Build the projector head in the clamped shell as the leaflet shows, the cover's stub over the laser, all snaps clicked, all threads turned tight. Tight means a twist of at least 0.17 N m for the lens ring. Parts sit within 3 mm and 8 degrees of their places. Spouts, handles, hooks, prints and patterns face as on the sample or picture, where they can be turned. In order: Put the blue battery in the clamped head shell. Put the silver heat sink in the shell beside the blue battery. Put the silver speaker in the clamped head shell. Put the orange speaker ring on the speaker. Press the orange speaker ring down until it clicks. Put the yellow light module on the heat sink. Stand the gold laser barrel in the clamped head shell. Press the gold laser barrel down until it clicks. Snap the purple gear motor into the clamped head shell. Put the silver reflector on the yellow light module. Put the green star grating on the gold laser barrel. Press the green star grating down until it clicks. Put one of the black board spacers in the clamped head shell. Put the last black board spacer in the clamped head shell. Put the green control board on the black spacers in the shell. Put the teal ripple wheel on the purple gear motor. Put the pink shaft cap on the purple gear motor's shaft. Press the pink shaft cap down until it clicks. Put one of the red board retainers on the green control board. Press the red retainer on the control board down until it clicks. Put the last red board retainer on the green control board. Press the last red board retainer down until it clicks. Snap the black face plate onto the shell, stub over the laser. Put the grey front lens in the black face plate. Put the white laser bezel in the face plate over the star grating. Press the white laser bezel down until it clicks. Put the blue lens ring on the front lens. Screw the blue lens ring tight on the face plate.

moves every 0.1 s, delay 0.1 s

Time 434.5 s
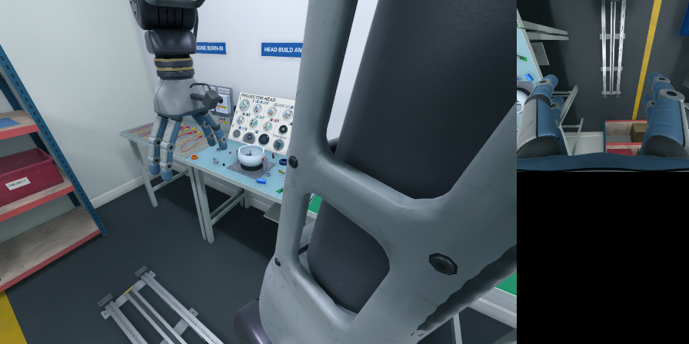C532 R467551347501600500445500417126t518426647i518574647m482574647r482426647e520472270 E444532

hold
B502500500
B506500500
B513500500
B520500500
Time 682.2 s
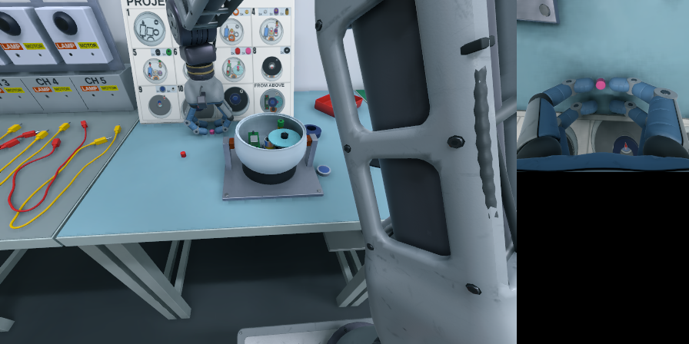C543 R469577380499600503401500483014t518483630i518513629m482513629r482487629e518483303 E496543

Rt500501501i500501502m500501502r500499502
Rt500505501i500496501m500496501r500503502
Rt500506500
Rt500506500i500495500m500495500r500505500
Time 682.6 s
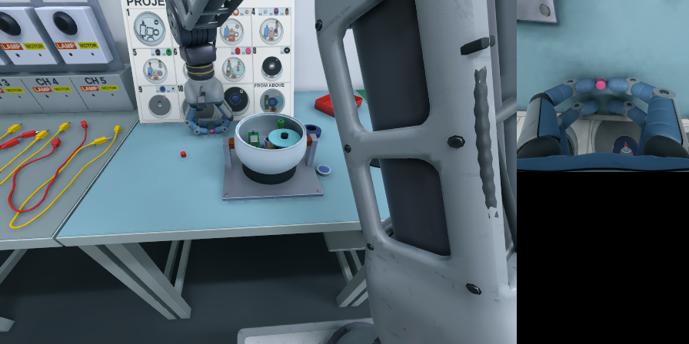C543 R469577381499600503401500483012t518485631i518513631m482513631r482487631e518483303 E496543

Rt500500499i500500499m500495500r500506500
Ri500500499m500495499
Rt500499499m500495500r500505500
Rt500502500i500497499m500498499r500502499
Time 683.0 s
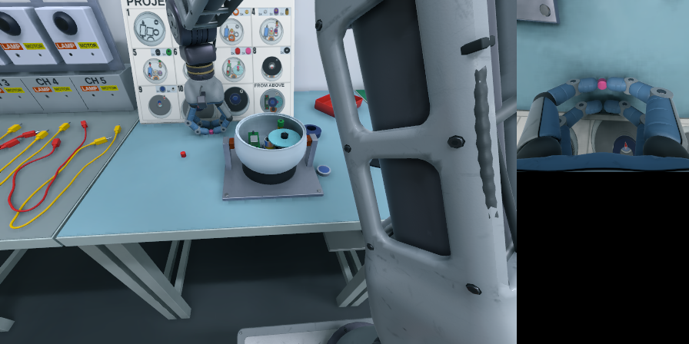C543 R469577381499600503401500483011t518486631i518513631m482508631r482492631e518483303 E496543

Rt500503499r500501498
R500499500i500496499m500499498r500501498
R500495500t500503499r500502499
R500489500r500502499
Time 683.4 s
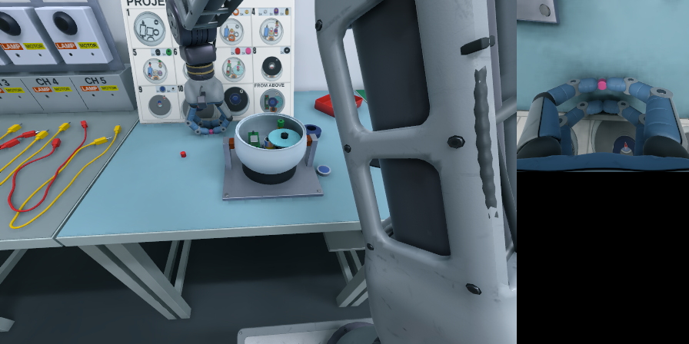C543 R469577380499600503401500483009t518487631i518512631m482507630r482493630e518483303 E496543

R502483498
R505480496i500496498
R506480495500494500500
R506482494500487500500
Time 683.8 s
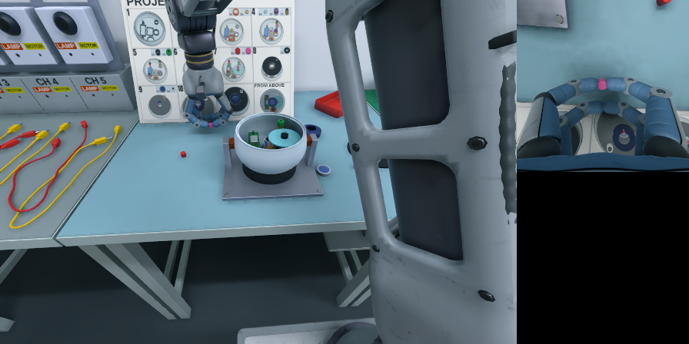C543 R470571380499600503401500483009t518487631i518512631m482507630r482493630e520481301 E496543

R509477490500481500500
R513470485500477500500
R519465480500474500500
R524466476499471500500
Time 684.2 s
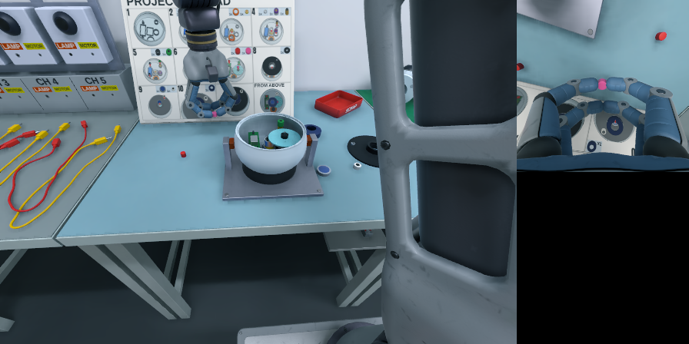C543 R474560375498600503409500458009t518487631i518512631m482507630r482493630e525477294 E496543

R528472473499469500500
R531481470500468499500
R534489467500468499500
R536495465500469500500
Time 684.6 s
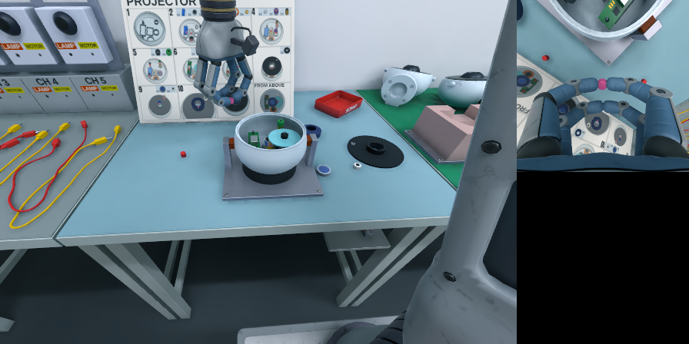C543 R486548364497600502437499422009t518487631i518512631m482507630r482493630e534470281 E496543

R536499466500470500500
R534501469500472500500
R526502476500475499500
R519503482500479499500
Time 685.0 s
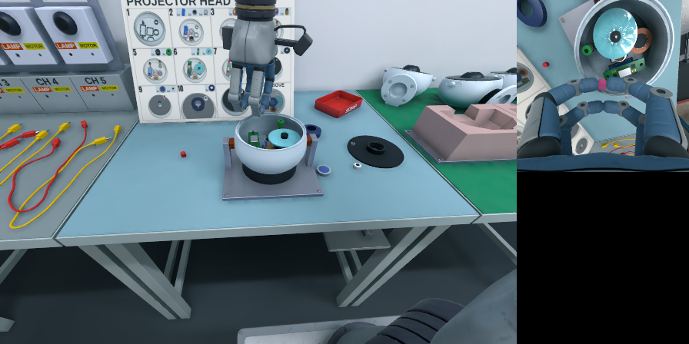C543 R501547349496600500478500403009t518487631i518512631m482507630r482493630e545466264 E496543

R515504486499486499500
R514506489499494500500
R511511492
R507513494
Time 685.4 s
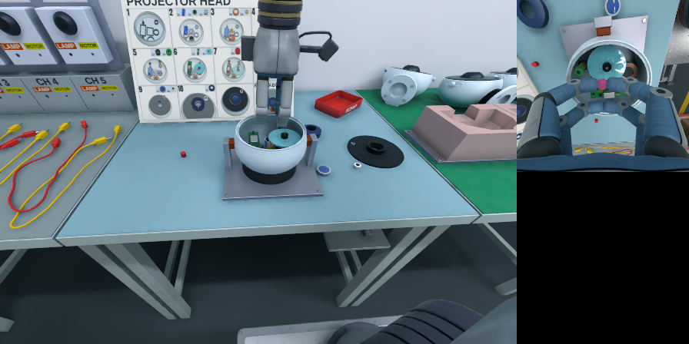C543 R510549342496600499499499400009t518487631i518512631m482507630r482493630e548466257 E496543

R503510497
hold
R500501501
hold
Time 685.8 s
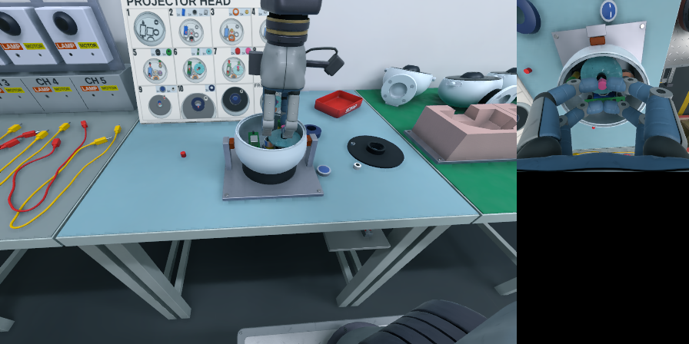C543 R511553341496600499499499400009t518487631i518512631m482507630r482493630e549466256 E496543

hold
R500500500
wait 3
R500501500
R501502500
R501504500500499500500
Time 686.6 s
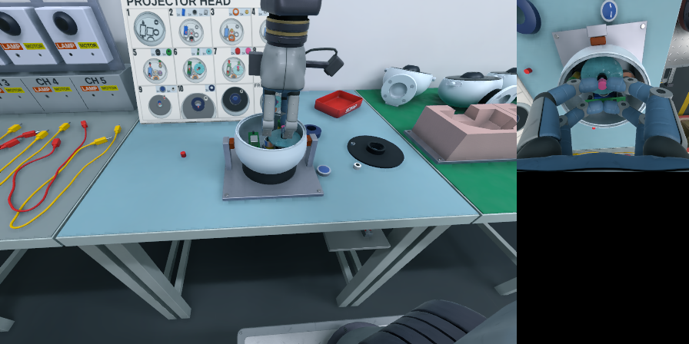C543 R511553341496600499499499400009t518487631i518512631m482507630r482493630e548466256 E496543

R501505500
R500505500
hold
hold
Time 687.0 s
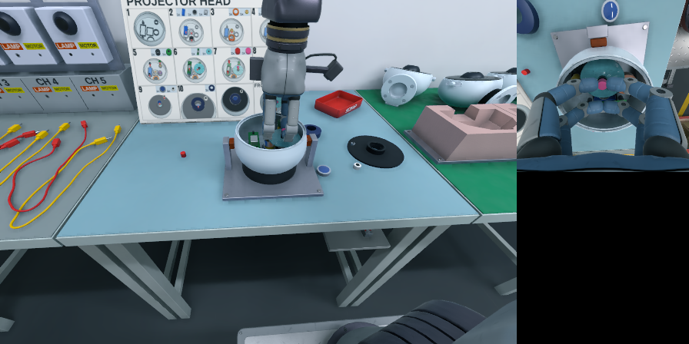C543 R511555341496600499500499400009t518487631i518512631m482507630r482493630e548466257 E496543

Rt500502499i500497499
Rt500501500i500499500m500499500r500501500
Rt500499500i500501500m500501500r500499500
hold
Rt500499500m500501500r500499500
Rt500499500i500501500m500502500r500499500
Rt500497500i500503500m500503500r500497500
Rt500494500i500506500m500506500r500493500
R500498500t500497500i500504500m500507500r500492500
R500496500t500500499i500501499
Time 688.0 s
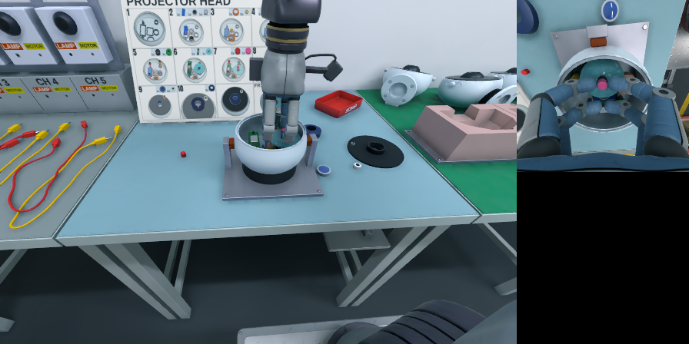C543 R511555341496600499500499400016t518483631i518516631m482510630r482490630e548466257 E496543

R500494500i500499500m500504501
R500492500
R500494500t500501500
R500497500
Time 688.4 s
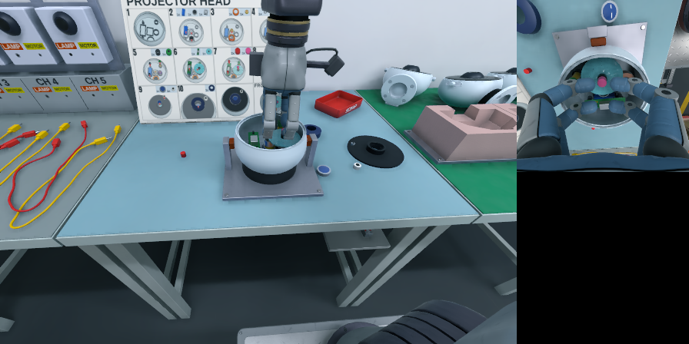C543 R511552341496600499500499400018t518483630i518517631m482516631r482484630e549466256 E496543

hold
hold
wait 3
Rt500503500i500496500m500496500r500503500
Rt500505500i500495500m500495500r500505500
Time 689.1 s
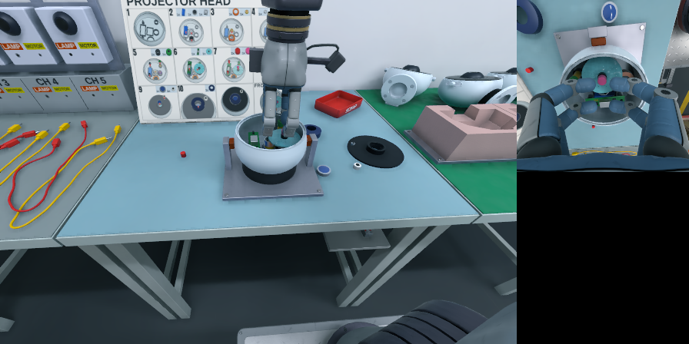C543 R511552341496600499500499400016t518484630i518516631m482516631r482484630e549466256 E496543

Ri500495500m500495500
Rt500504500i500495500m500495500r500505500
Rt500503500i500495500m500495500r500505500
Rt500503500i500495500m500495500r500505500
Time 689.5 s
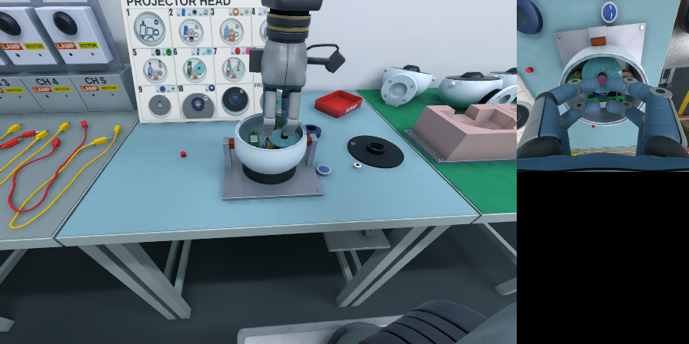C543 R511552341496600499500499400006t518489630i518511631m482511631r482489631e549466256 E496543

Rt500503500i500494500m500495500r500505500
Rt500504500m500496500r500505500
Rt500504500
R500501499t500501499i500496498m500496498r500503498
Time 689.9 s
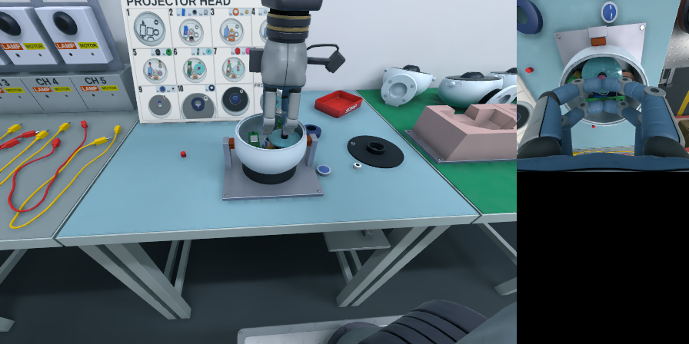C543 R511552341496600499500499400000t518493631i518506632m482507632r482493632e549466256 E496543

R500503498t500502498i500495497m500494497r500505497
R500505499
R500505500
R500506500t500505497i500491495m500490494r500509495
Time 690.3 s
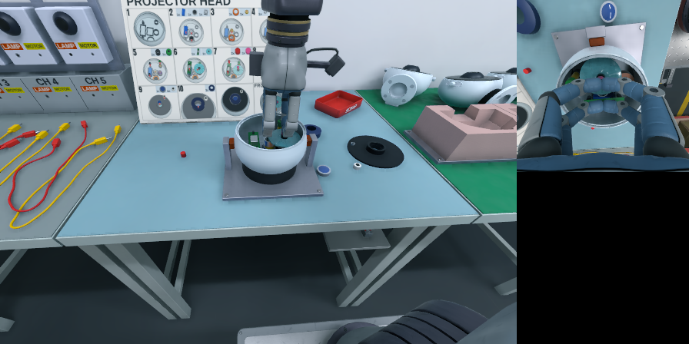C543 R511553341497600499500499400000t518493630i518505630m482506631r482494631e549466256 E496543

R499508500t500512492i500481487m500480485r500520486
R500509500500500500500t500518487i500473478m500472475r500528476
R500511500i500472477m500472474r500528475
R500513500i500473479m500472475
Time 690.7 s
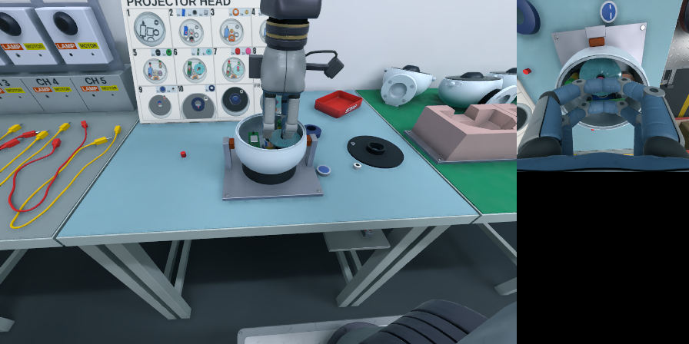C543 R511554341497600500500500400000t518495627i518505628m482505630r482495630e549466256 E496543

R500515500r500527476
R500516501
R500518501
R500501501500500500500t500516491i500472481
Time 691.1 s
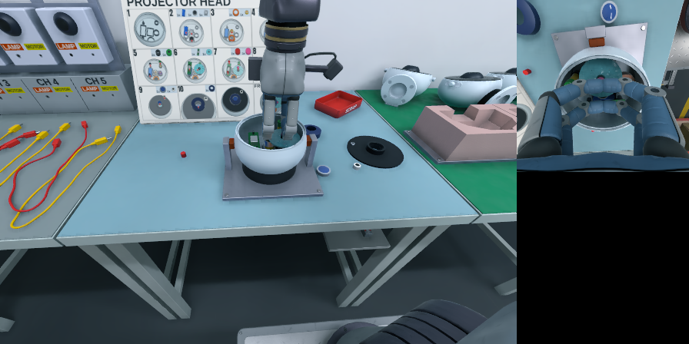C543 R511554341498600500500500400000t518495626i518506627m482504630r482495630e548466256 E496543

R500500500499500501500
Rt500516489i500472479
Rt500517487
Ri500473477
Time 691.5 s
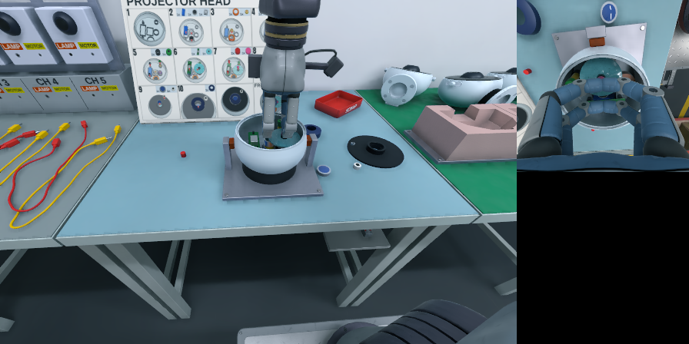C543 R511553341498600500500500400000t518495629i518504629m482504630r482495630e549466256 E496543

hold
R500503500
R500498500
R500491500
R500481500
R500475500
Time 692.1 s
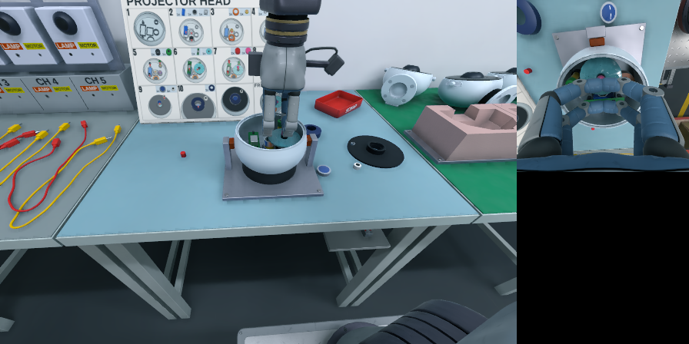C543 R511552341497600499500499400000t518495629i518504629m482504630r482495630e549466256 E496543

R500482500
R500493500
hold
Rt500515488i500475479m500474477r500526478
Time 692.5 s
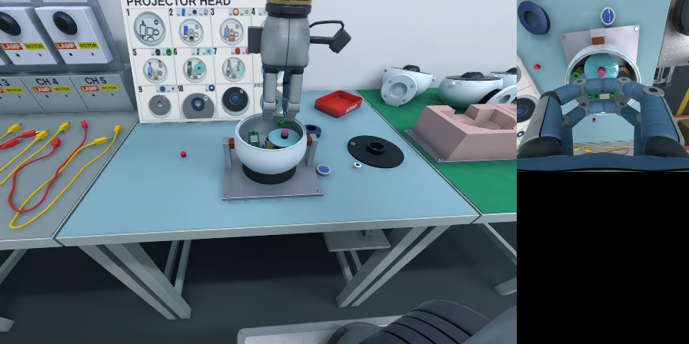C543 R511545341497600499500499400000t518495629i518504629m482504630r482495630e549465254 E496543

Rt500512491i500478485m500477481r500522482
Rt500505500i500487494m500486492r500514493
Rt500484515i500510513m500509512r500491512
Rt500454521i500548521m500547521r500453521
Rt500443516i500566516m500564515r500436515
Rt500446503i500556506m500558505r500442505
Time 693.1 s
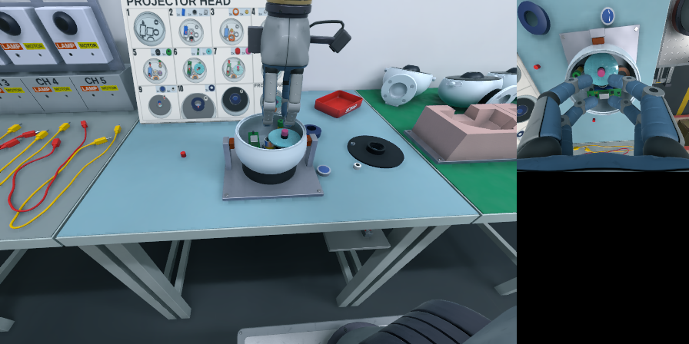C543 R511545341497600499500499400070t518455650i518541652m482541652r482458651e549465254 E496543

Ri500532495m500534495r500467495
Ri500514495m500515496r500486496
Rt500496498m500506498
Rt500501499i500502499m500500499r500499499
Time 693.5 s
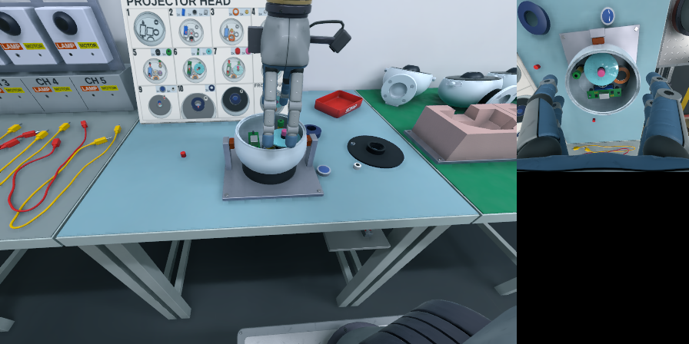C543 R511545341497600499500499400126t518425647i518574647m482576647r482425647e549465254 E496543

R496499501500500501500t500505500i500496500m500494500r500505500
R491497502500501502500t500509500i500492500m500491500r500509500
R482494504500501502500t500511500i500490500m500490499r500510500
R473492505500502503500t500511499i500490499m500490499r500511499
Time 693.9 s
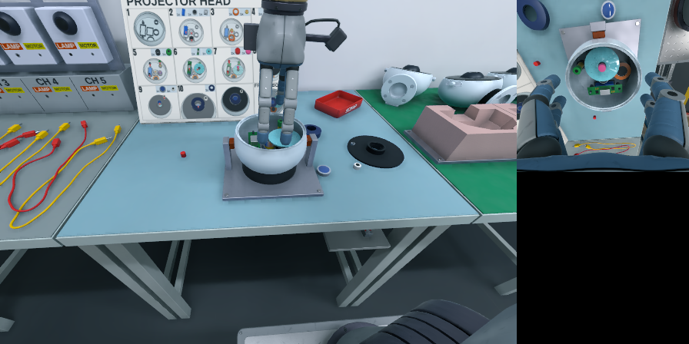C543 R507543342495600500499499400117t518434647i518566647m482566647r482434647e549466256 E496543

R463495507500502504500t500508499i500490499m500490499r500510499
R457499508500502505500t500506500i500490500m500490500r500510500
R457505509500503506500t500505500i500489500m500490500r500510500
R459510509501504507500t500506500i500489500m500489500r500511500
